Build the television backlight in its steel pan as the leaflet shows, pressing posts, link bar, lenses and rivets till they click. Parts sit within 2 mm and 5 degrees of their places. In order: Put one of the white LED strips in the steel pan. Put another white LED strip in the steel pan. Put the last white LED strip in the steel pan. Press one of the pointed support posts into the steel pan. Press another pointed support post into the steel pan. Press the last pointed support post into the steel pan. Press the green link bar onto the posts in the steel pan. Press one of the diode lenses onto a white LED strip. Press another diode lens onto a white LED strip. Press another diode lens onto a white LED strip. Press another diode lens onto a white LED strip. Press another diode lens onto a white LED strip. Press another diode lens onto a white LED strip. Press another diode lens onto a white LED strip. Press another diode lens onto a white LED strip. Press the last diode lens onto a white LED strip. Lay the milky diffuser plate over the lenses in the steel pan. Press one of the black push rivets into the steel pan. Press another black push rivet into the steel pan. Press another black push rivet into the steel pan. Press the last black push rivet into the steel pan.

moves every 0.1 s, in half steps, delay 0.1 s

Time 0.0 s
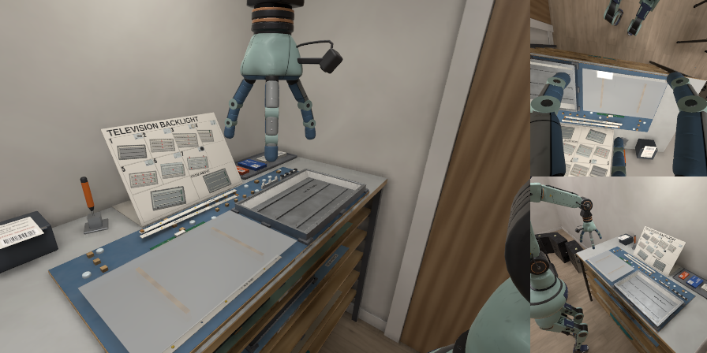C522 R501526360499600500414500449142t500418647i571541647m429541647e564438305

hold
B502498502
B506495506
B512489512
B518484518
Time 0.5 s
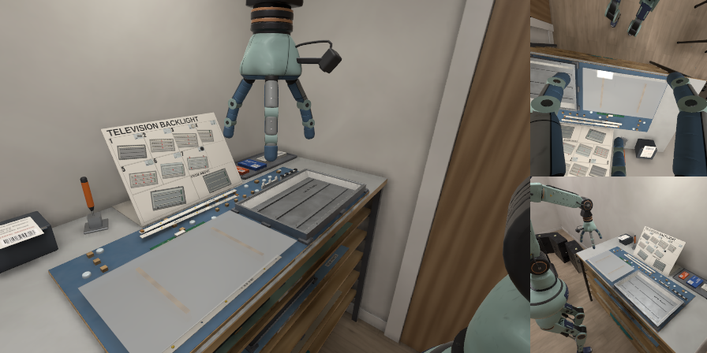C522 R501526361499600501414500448142t500418647i571541647m429541647e564438306

B523479524
B528475528
B533471533
B536469535
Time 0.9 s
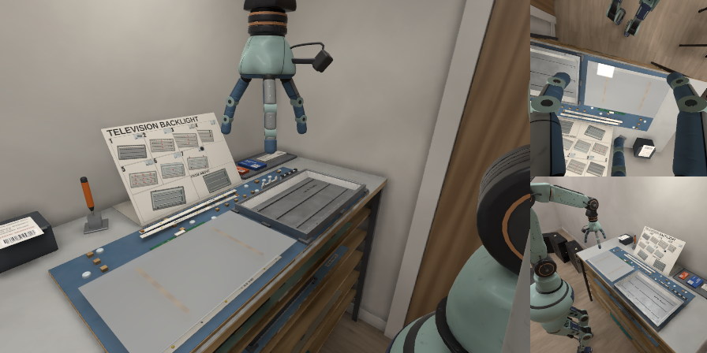C522 R499526372499600501420500441142t500418647i571541647m429541647e567438324

B538467538
B539466539
B540466540
B538467539
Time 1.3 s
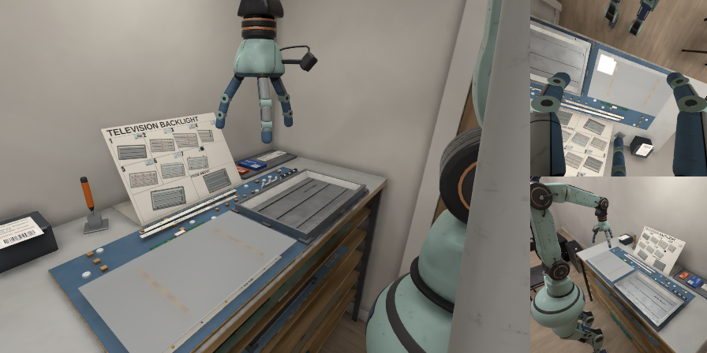C522 R495526385499600500426500433142t500418647i571541647m429541647e568438341

B537467538
B534470535
B532472532
B527476527
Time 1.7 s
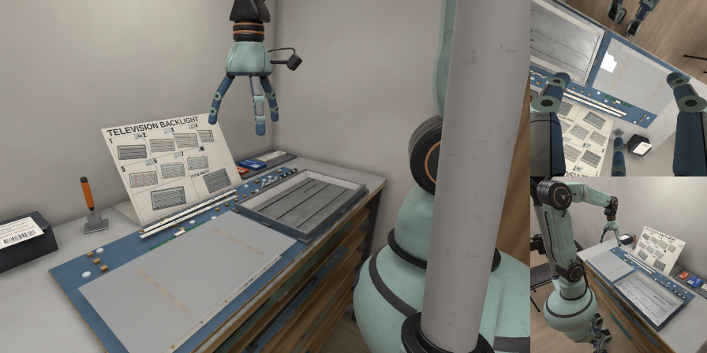C522 R490526397499600500434500425142t500418647i571541647m429541647e567438362

B523480522
B516486517
B511490511
B505495505
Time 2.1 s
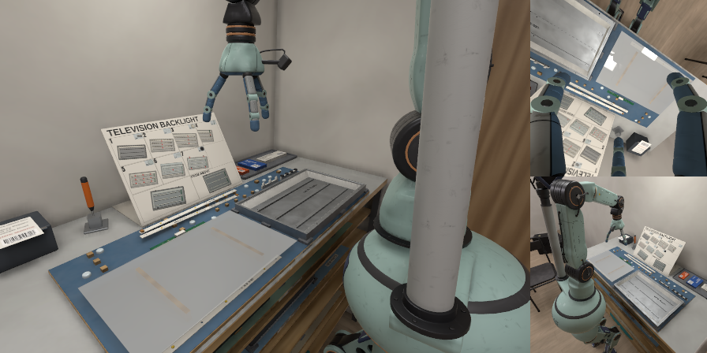C522 R486526404499600500439500421142t500418647i571541647m429541647e565438376

hold
hold
hold
hold
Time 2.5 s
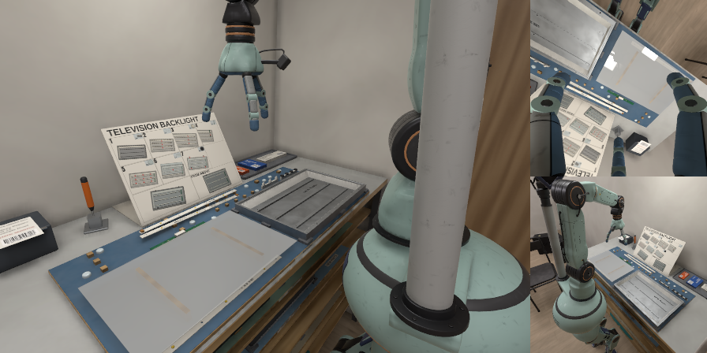C522 R486526404499600500439500420142t500418647i571541647m429541647e565438377

hold
hold
hold
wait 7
B499502500
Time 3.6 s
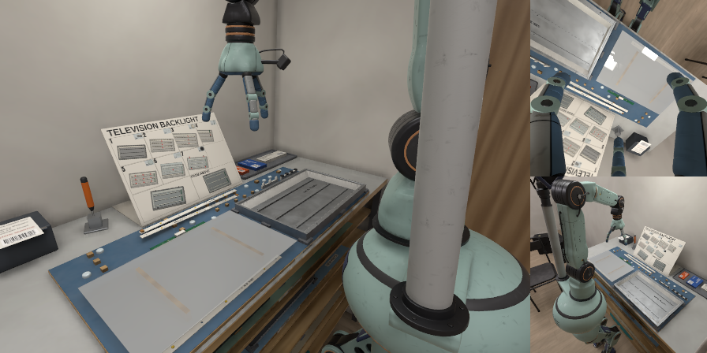C522 R486526404499600500439500420142t500418647i571541647m429541647e565438377

B498508499
B497516498
B495522497
B495525497
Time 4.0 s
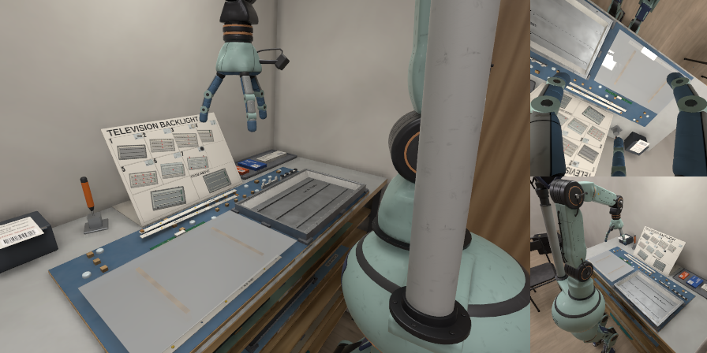C522 R484526401499600500439499421142t500418647i571541647m429541647e563438374

B495525497
B496521497
B497512498
hold
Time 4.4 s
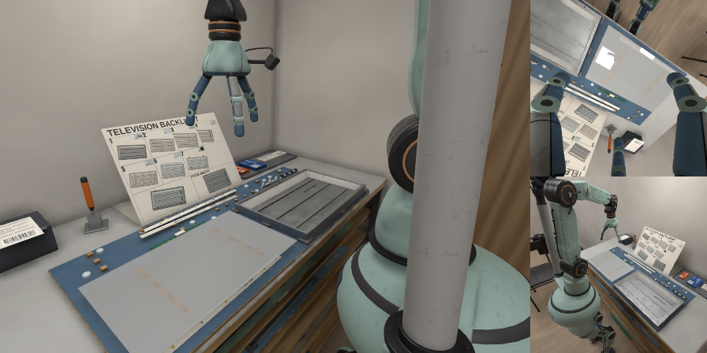C522 R479526392499600500438500421142t500418647i571541647m429541647e558438365

hold
hold
hold
hold
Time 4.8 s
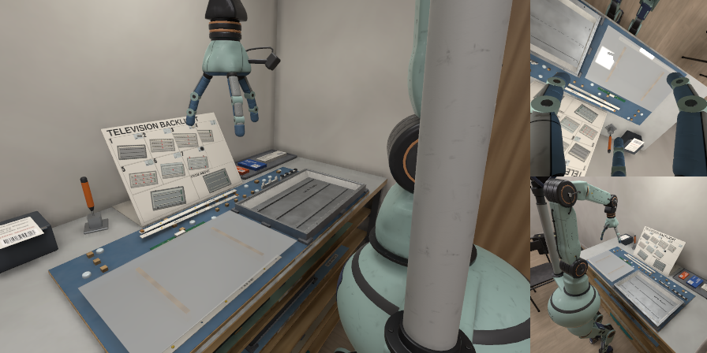C522 R480526392499600500438500421142t500418647i571541647m429541647e558438364

hold
hold
hold
hold
R499512507t500511500i491495500m509495500
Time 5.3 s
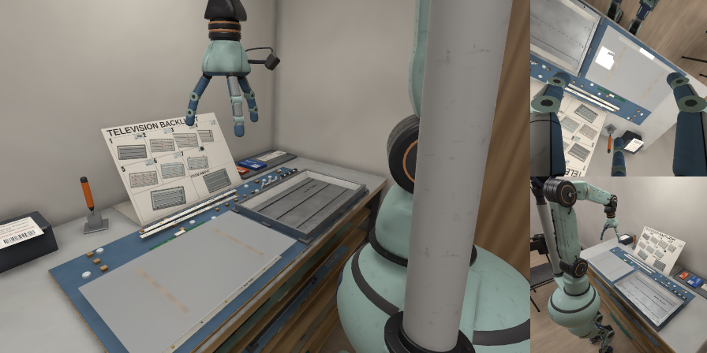C522 R480526392499600500438500421142t500418647i571541647m429541647e558438364

R501528516t500512500i490494500m510494500
R501546528t500511500i491495500m509495500
R500558536t500507499i491495499m509495499
R501568541t500506500i491495500m509495500
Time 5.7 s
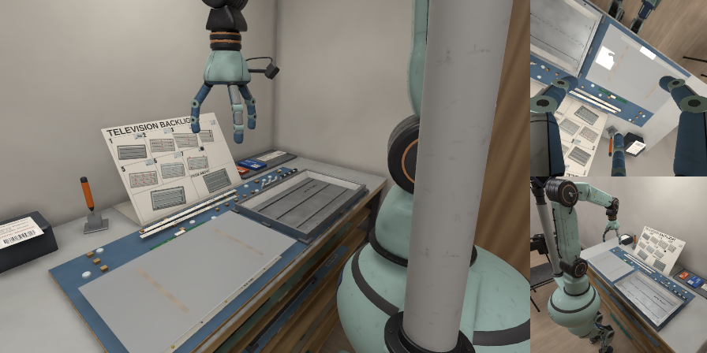C522 R480532395499600500438500421125t500430647i561535647m439535647e555438365

R501572544t500505500i491495500m509495500
R501572544t500506500i490494500m510494500
R500572543t500507500i490494500m510494500
R501572541t500508500i490494500m510494500
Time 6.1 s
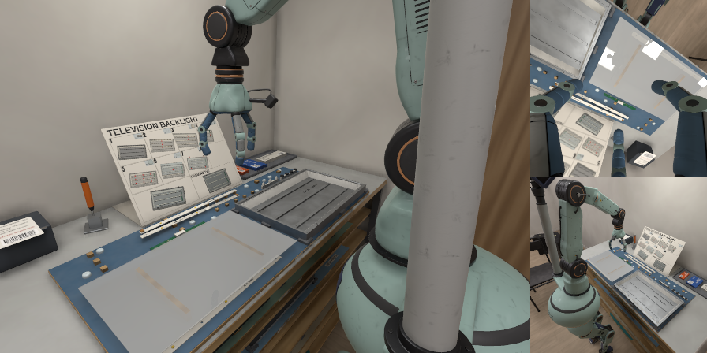C522 R480548405499600500438499421104t500437647i551529647m449529647e546440370

R501572544t500508500i490494499m510494499
R501572544t500508500i490494495m510494495
R500568543t500508500i490494491m510494491
R499566540t500508500i489494487m511494487
